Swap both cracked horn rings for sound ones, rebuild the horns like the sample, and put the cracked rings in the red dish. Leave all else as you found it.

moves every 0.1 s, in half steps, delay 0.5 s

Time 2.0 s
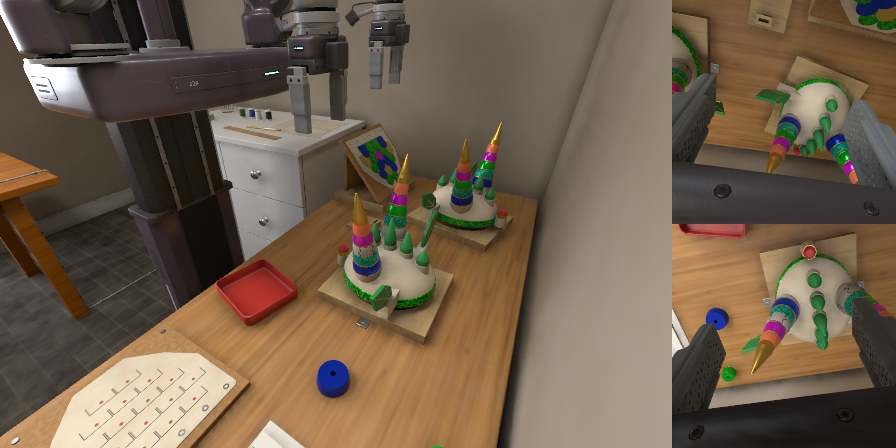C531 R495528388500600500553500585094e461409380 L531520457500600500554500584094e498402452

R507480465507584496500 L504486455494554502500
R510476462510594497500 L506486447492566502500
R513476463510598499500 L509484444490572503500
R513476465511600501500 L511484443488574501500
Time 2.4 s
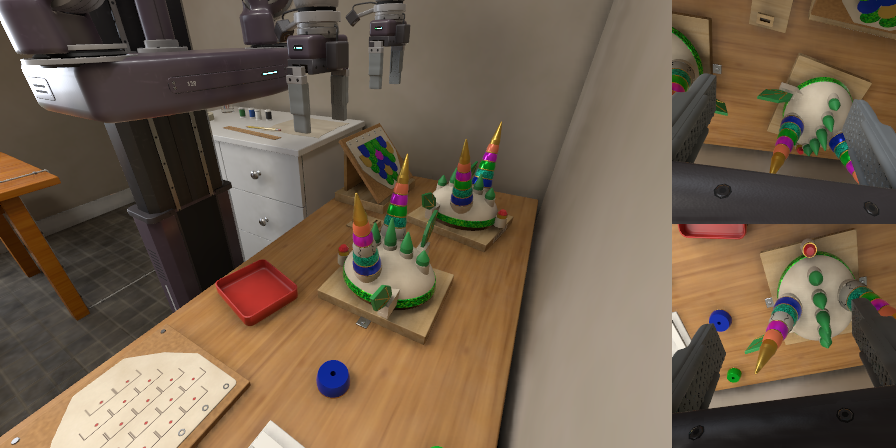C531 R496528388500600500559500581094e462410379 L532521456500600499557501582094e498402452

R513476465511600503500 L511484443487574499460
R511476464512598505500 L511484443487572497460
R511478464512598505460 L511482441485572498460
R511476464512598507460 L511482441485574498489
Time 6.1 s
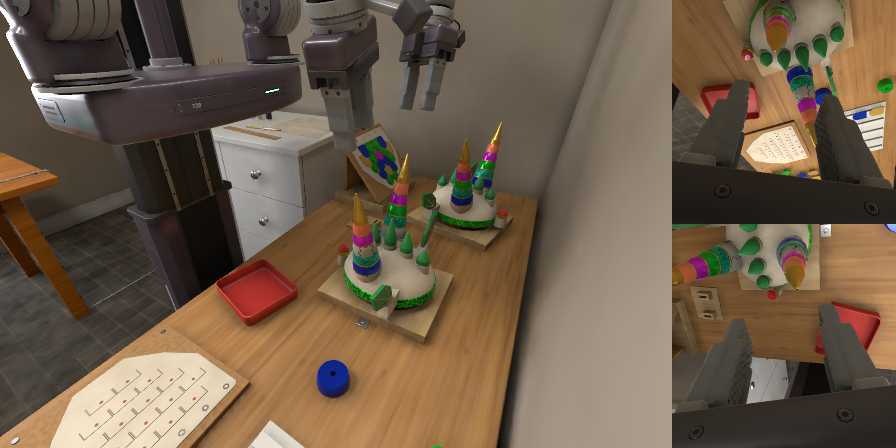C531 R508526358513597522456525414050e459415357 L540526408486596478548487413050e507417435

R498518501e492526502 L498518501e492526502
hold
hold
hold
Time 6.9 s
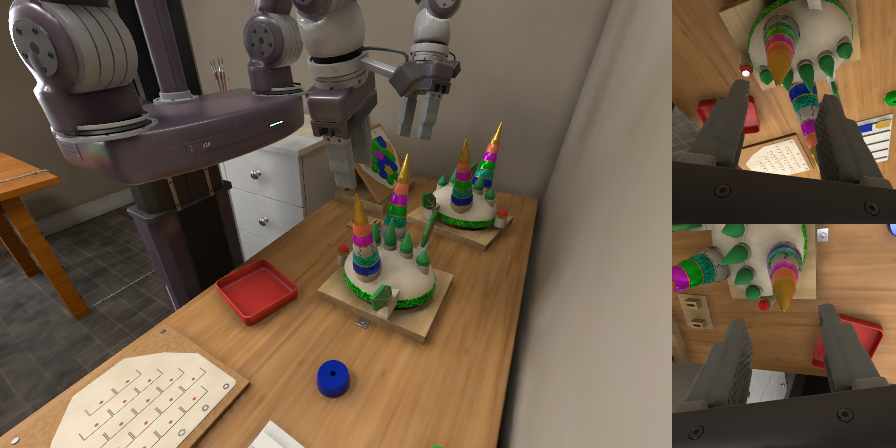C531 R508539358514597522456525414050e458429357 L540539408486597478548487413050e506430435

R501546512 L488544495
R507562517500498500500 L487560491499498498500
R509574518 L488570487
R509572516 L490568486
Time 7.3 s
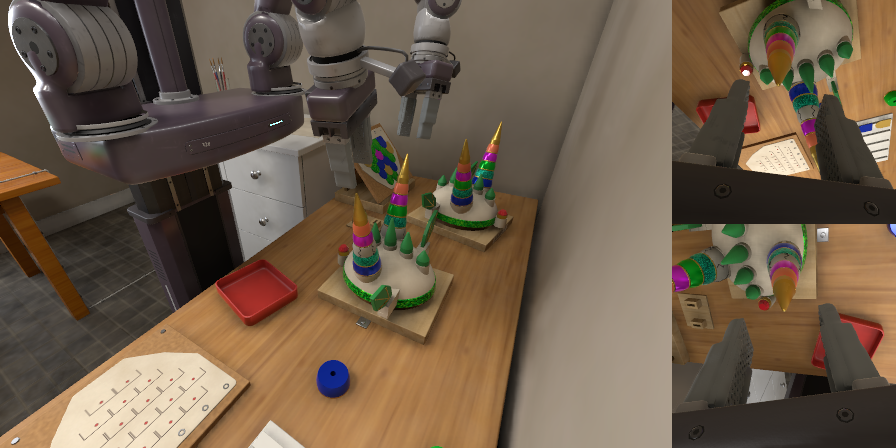C531 R508539358514597522456525414050e458429357 L540539408486596478548487413050e506430435

R504556514 L491552488
R501538510 L492534492
R500524506 L493520496
R501514504 L493512498
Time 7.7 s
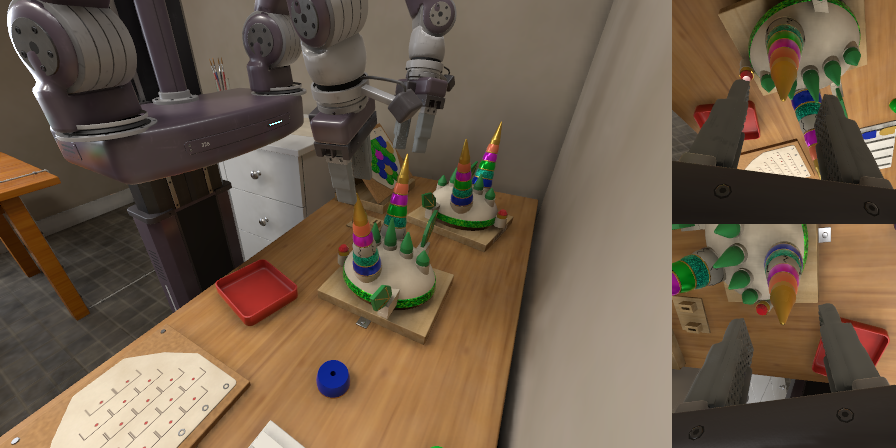C531 R509548361513597522457525413050e464433357 L538547407486597478548487413050e510434433

R501506502 L498506499
R498502501500500500460 L498502499500500500460
R498498501500500500460 L498498499500500500460
R498498501500500500460 L498498499500500500468
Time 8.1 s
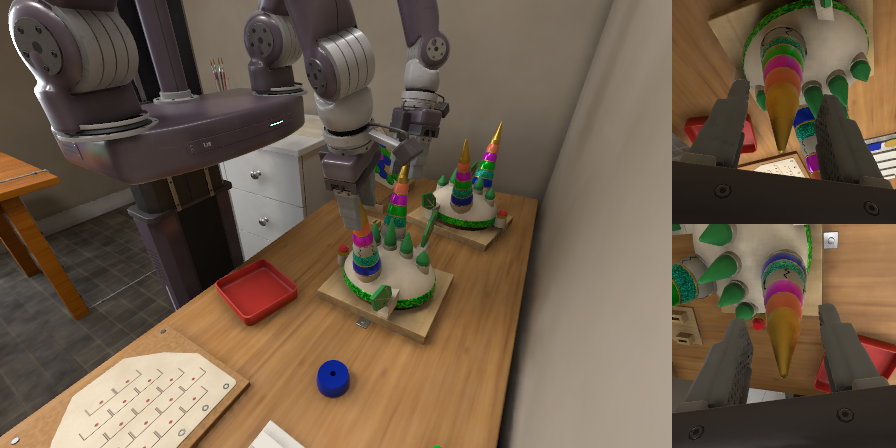C531 R511560363512597522457525413050e472442357 L537559404486597478549487414050e515441429

R496498499500500500490
R496498499499494498490 L498498501502492501500
R496498499494454487490 L498498501507452511500
R496498499488408478500 L498498501514408521500
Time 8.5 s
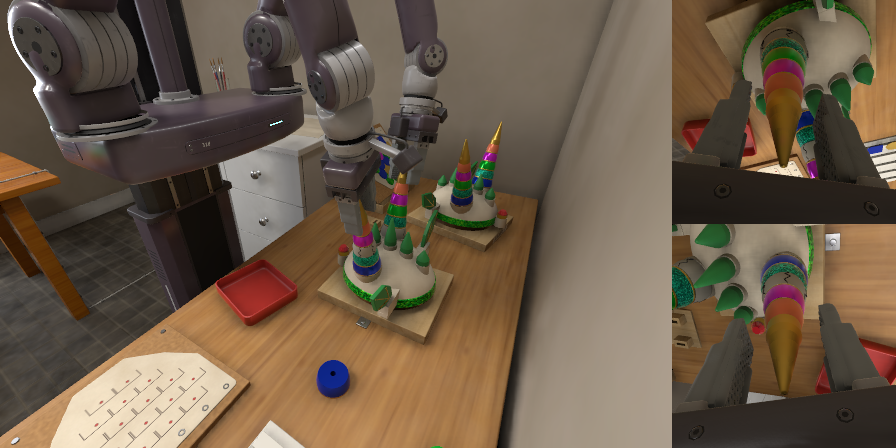C531 R511562364513597521457525413045e473444357 L537561404487597478549487414032e516443428

R496498499484382473500 L498496499518384526500
R496498499484378471500 L498496499518380526500
R495498497484378471500 L498496499518380526500
R497498497484380471500 L499496498518380526500
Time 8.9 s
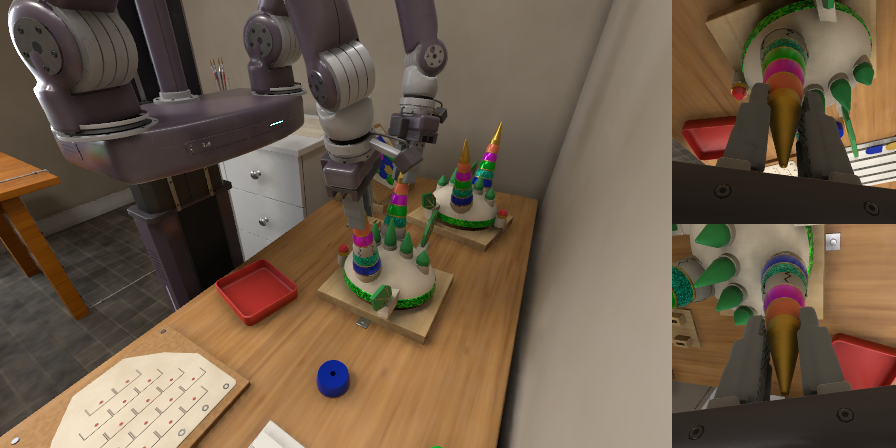C531 R511562364513597521458525413024e473444357 L536561404487597478550488414024e516443428

R496498495484378471500 L499496498518380526500
R496498495482378472500 L499496498518380526500
R498498494482378472500 L500496500518380526500
R498498494482378472500 L502498499518380526500
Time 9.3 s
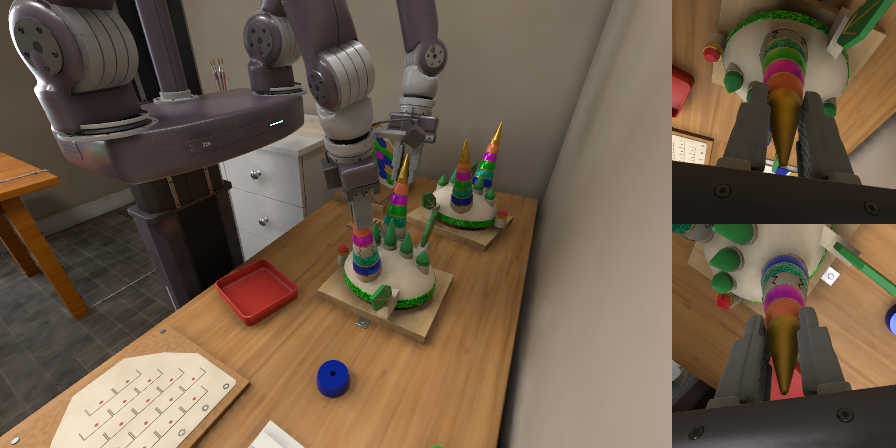C531 R511562364513597522532517407024e471444358 L536561404487597478596507471024e518442428

R500498494482378472500 L502498499518380526500
R500498494484378471500 L502498499518380526500
R500498494484380471500 L502498499518380526500
R502498493481380470500 L502498499518380526500
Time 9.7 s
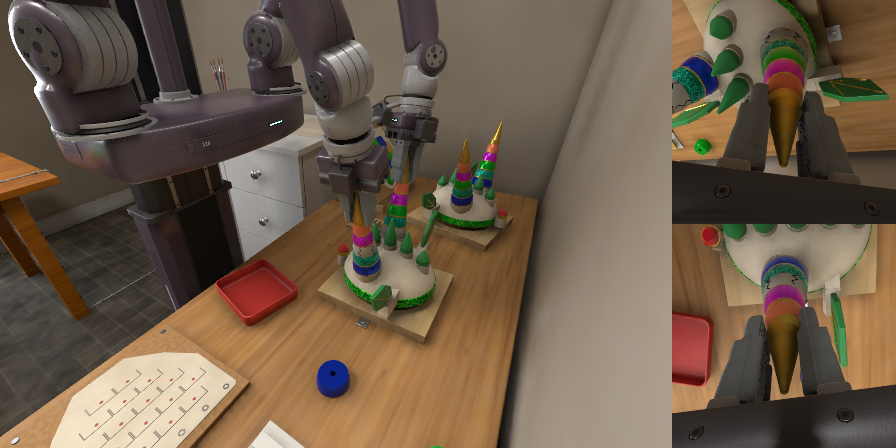C531 R511562365513597522593496465024e469446358 L536561404486597478580524555024e519441427

R502498493481378470500 L502498501519378526500
R503498495483378469500 L502498501519380526500
R503498495483380469500 L501498502518380526500
R503496497483378469500 L501498502518380526500
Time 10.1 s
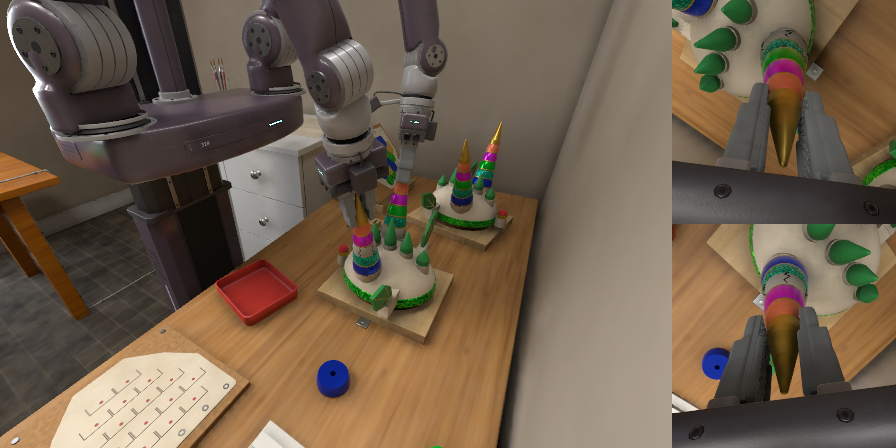C531 R510562365512597522584478549024e467447358 L536561404486597478505523597024e520441427

R503496497483380469500 L501498502518380526500
R503496497483378469500 L501498502518380526500
R502496499484378471500 L501498502518378528500
R502496499484378471500 L499498502518380526500
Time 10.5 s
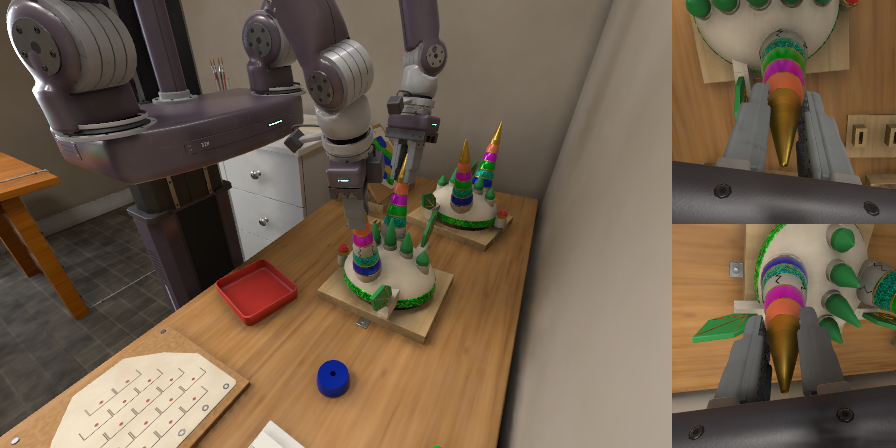C531 R510562364512597522512477597024e464449359 L536561404487597478426505567024e521441426

R502496499484378471500 L499498502518380526500
R500496500484378471500 L499498502518380526500
R500496500484380471500 L499498502518380526500
R498496501486388473500 L498496501517388524500
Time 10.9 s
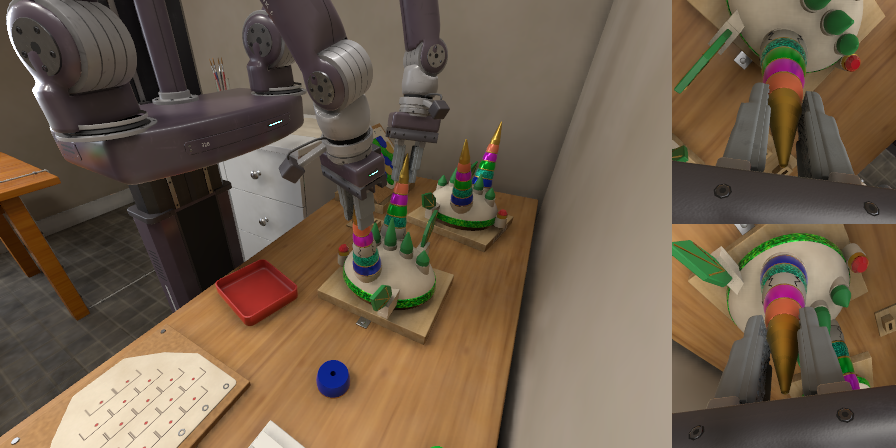C531 R510562364513597522430493571024e461451359 L536561404487597478402483486024e521440426

R498496501491428484500 L498496501511426516500
R496496501496472493500
hold
hold
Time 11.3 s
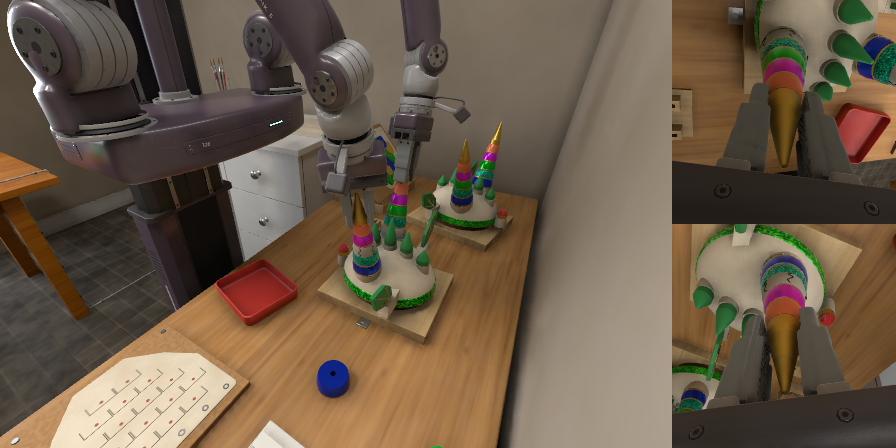C531 R511562364513597521401515492024e458454360 L537561404487597478453474416024e521440426

R496496501507548511512 L498496501495548489512
R496496501514596521500 L498496501488596478500
R498498501518620526500 L496498501484620473500
R498500499518622528500 L498500501482622472500
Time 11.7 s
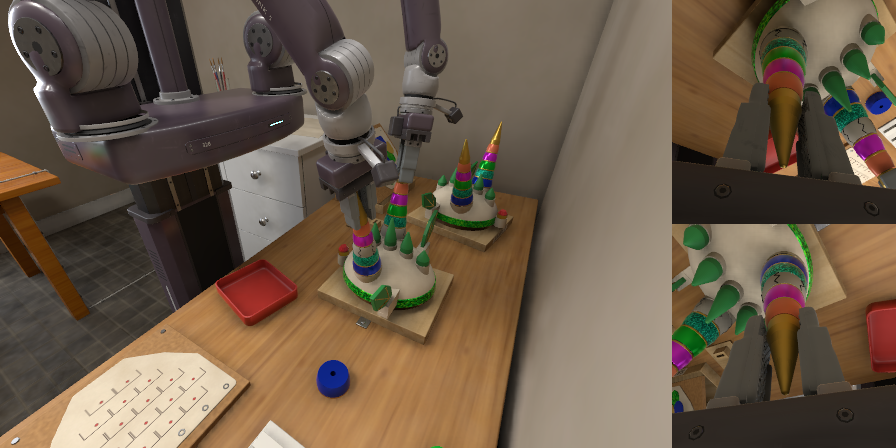C531 R511562364513597521422523442024e457455360 L537561404487597478506479403024e521440426

R499498498518620528500 L498500501482620472500
R498498501516620529500 L498498501484620473500
R498500501516620529500 L496498501484620473500
R498498501516620527500 L496498501482620474500
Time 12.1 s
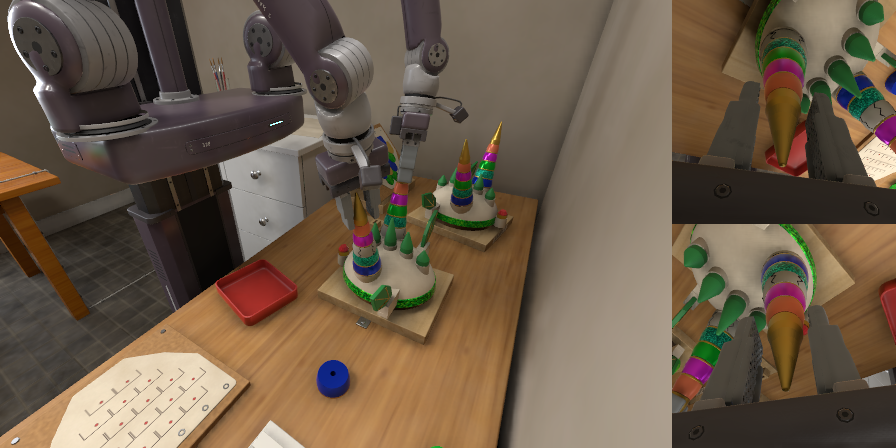C531 R511562364513597521406519471036e457454360 L537560404487597478473475407036e521440426

R498498501516620527500 L498498501482620474500
R496498501518620528500 L498498501482620472500
R498500501518620528500 L498498499482620472500
R498500501516618527500 L498498499484620473500
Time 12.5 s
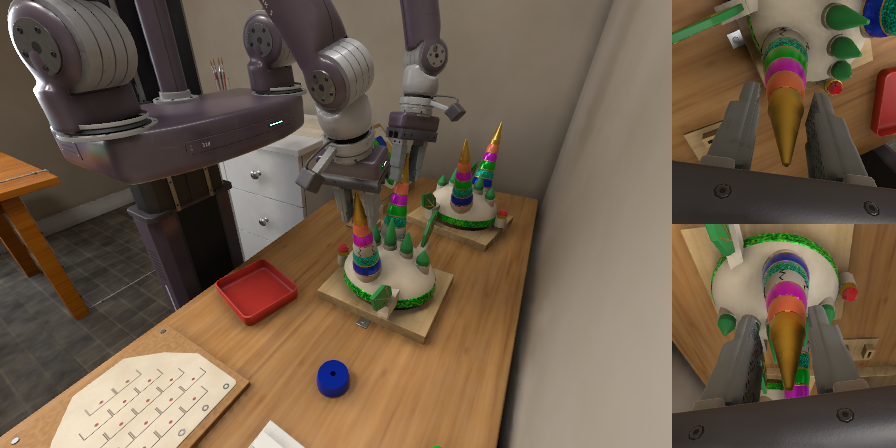C531 R511562364513597522416499555036e460451359 L537561404487597478408480465036e521440427

R498498501516620527500 L498498501484620473500
R498498501518620526500 L498498501484620473500
R498498501518620526500 L498498501482620474500
R496498501518620528500 L496498501482620474500
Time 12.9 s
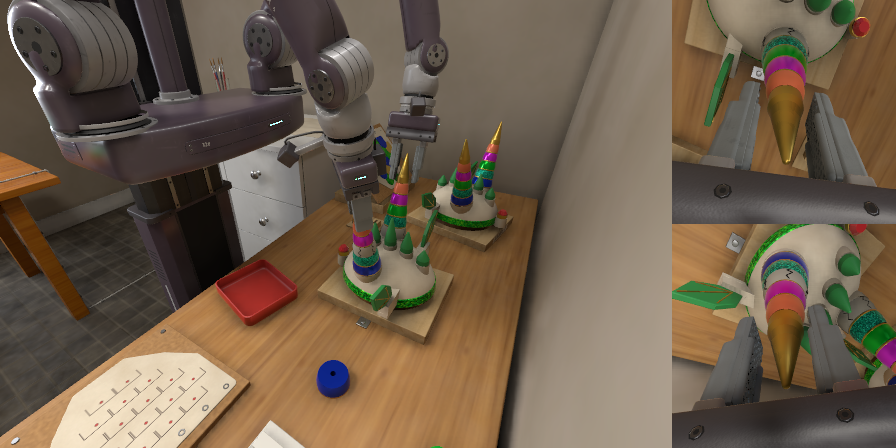C531 R511562364513597522490479597036e463449359 L537561404487597478413499550036e520441427

R498498501518620528500 L498498501484620471500
R498498499516620529500 L498498501484620471500
R498500499516618527500 L496498499484620473500
R498500501516620527500 L496498501484620473500
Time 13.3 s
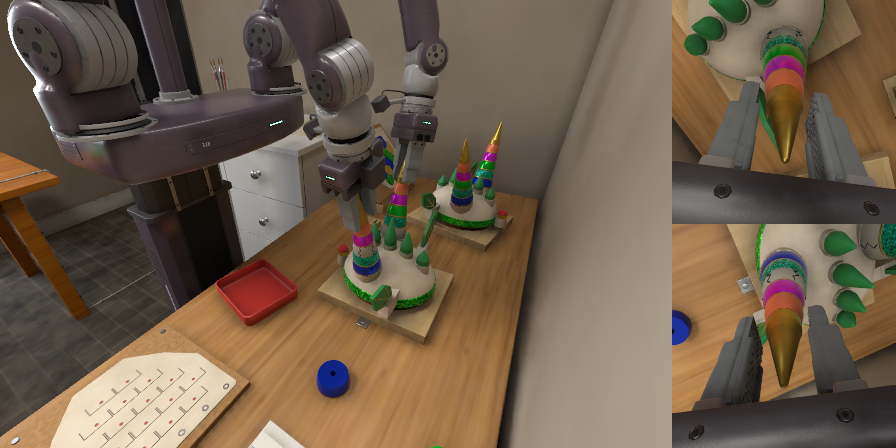C531 R511562364513597521571476566036e466447358 L537560404487597478483519597036e519441427

R498498501518620526500 L498498501482620474500
R498498501518620526500 L498498501482620474500
R498498501516620529500 L498500499484620471500
R498498501515604525464 L498498499485604475464
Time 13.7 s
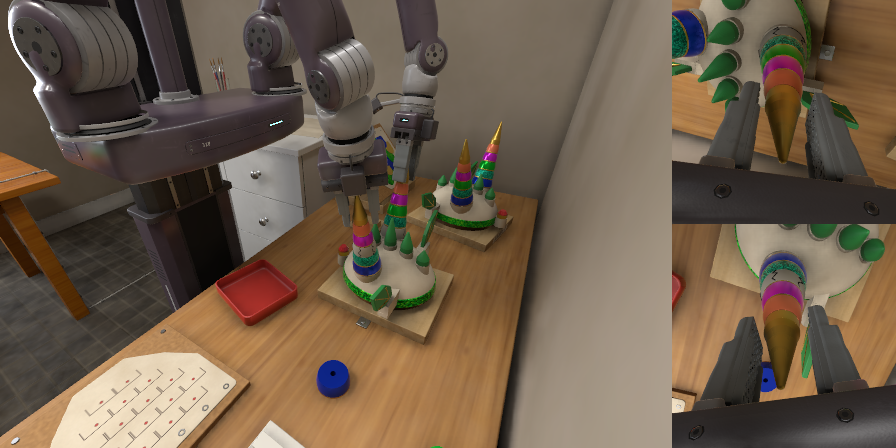C531 R511562364513597522598490485036e469445358 L537560404487597478566525571036e517442428

R498498501504524505500 L498498501496524495500
R499498498491436484500 L498498501510436514500
R498498499484388473500 L500498500517388524500
R499498496481378470500 L500498500518378526500
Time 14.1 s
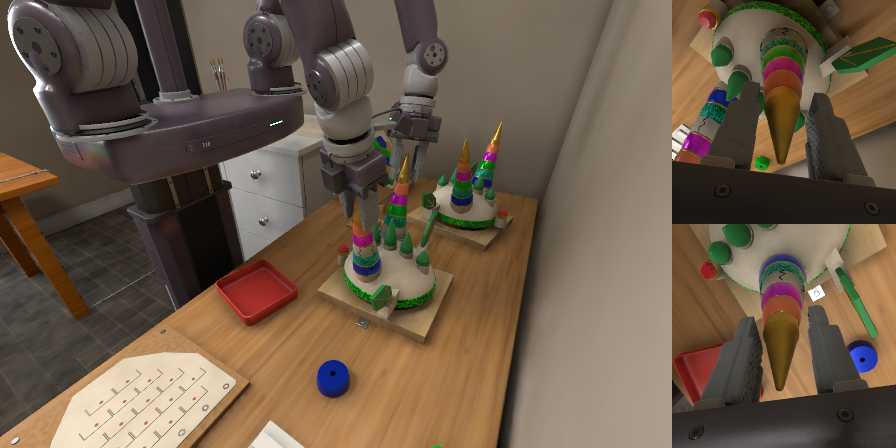C531 R511562364513597522552512416036e471444357 L537560404486597478599512492036e515443429

R499498496481376470500 L500498500518378526500
R499498496481378470500 L500498500518380526500
R499498496481378470500e480512503 L500498500518380526500
R499498496483378469500 L500498500518380526500
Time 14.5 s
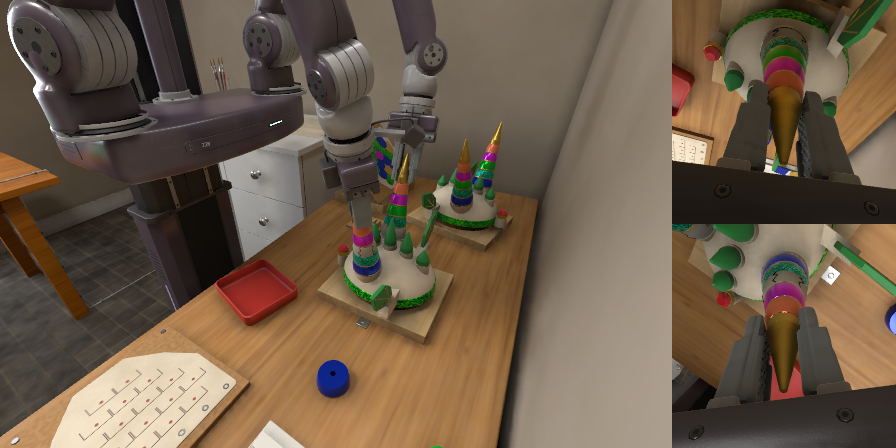C531 R511562364513597522532517407024e472444357 L536561404486597478595507471024e514444429

R499498496483376469500 L500498500518378526500
R501498496481378470500 L500498500518378526500
R501498496481378470500 L500498500518380526500
R501498496481378470500 L500498500518380526500
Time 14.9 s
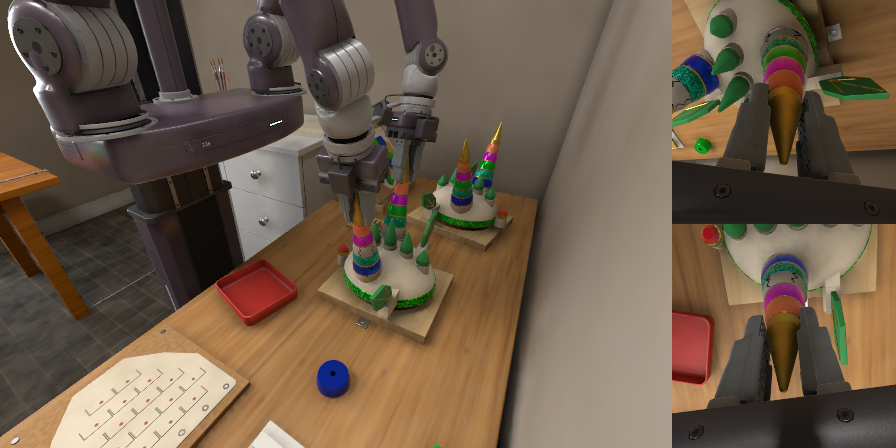C531 R511562364513597522593496464024e470445358 L536560404486597478580524555024e516443428

R501498496483378469500 L500498500518380526500
R501498496483376469500 L500498500519380526500
R501498496483376469500 L500498500519380526500
R501498498483378469500 L500498500518380526500
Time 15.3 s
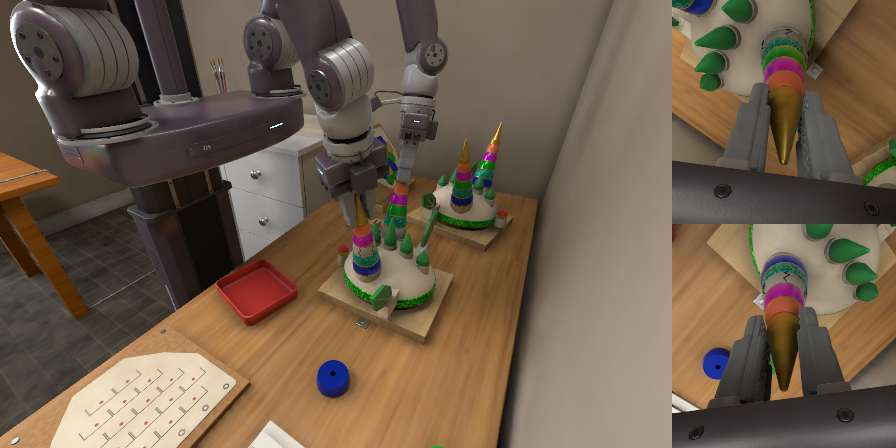C531 R510562364512597522585478548024e466447358 L536560404486597478505523597024e517442428

R501498498483378469500 L500498500518378526500
R501498498483378469500 L500498500518380526500
R501498498483376469500 L500498500516380527500
R499498498484376471500 L500498500516380527500
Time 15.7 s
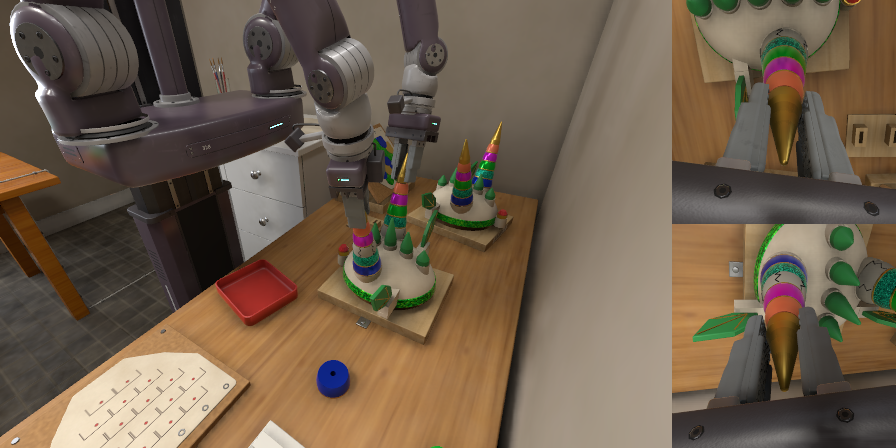C531 R510562364512597522512477596024e464449359 L536560404487597478426505567024e518441428

R499498498484378471500 L500498500518378526500
R499498498484378471500 L500498500518380526500
R499498498484376471500 L500498500518380526500
R499498498484384471500e494510500 L500498500517388524500e511494495
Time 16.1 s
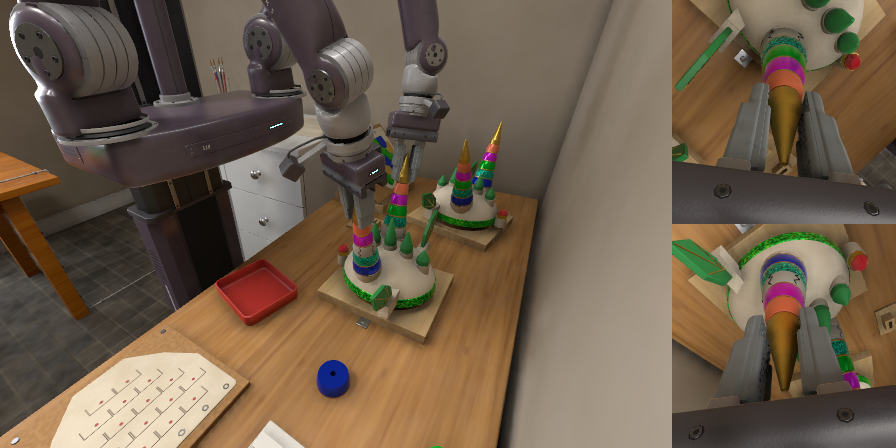C531 R510562364513597522431493572024e461451359 L536560404487597478402483486024e519441427

R498498499489426482500e486510504 L500498500511428516500
R498498499495470491500
L500498500502494499500
hold
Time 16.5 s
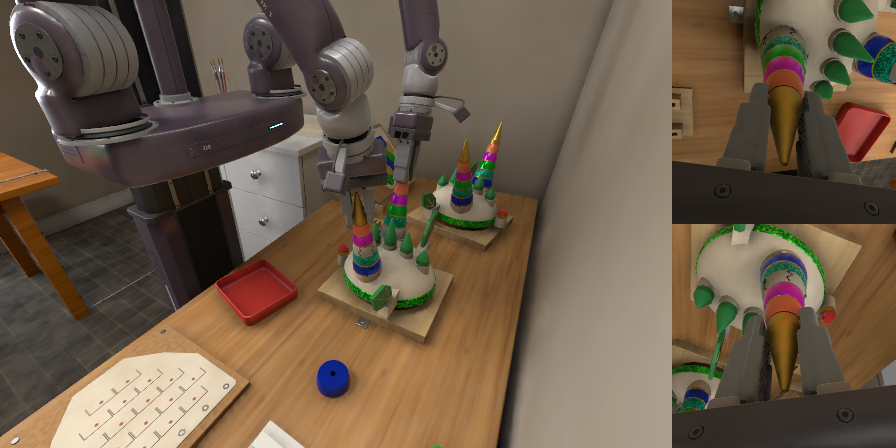C531 R511562364513597522401514494024e459453360 L536560404486597478453474416024e520441427

hold
R498498499505546511512 L500498500494550487512
R498498499512596522500 L500498500487598476500
R498498499516618527500 L498498501484620471500
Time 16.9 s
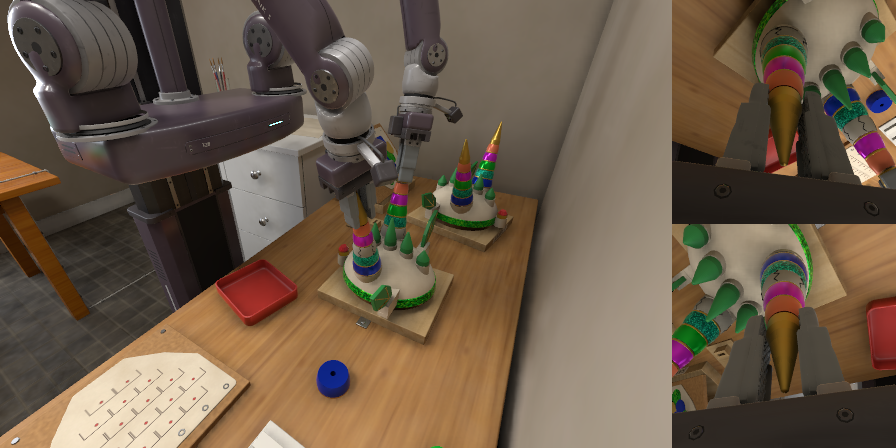C531 R511562364513597522422523443024e457455360 L536560404486597478506479402024e521440427

R498498501516620527500 L496498501482622472500
R498498501516620527500 L496496501482622474500
R496498501516620527500 L496498501484620473500
R498498501518620526500 L498498501484620471500
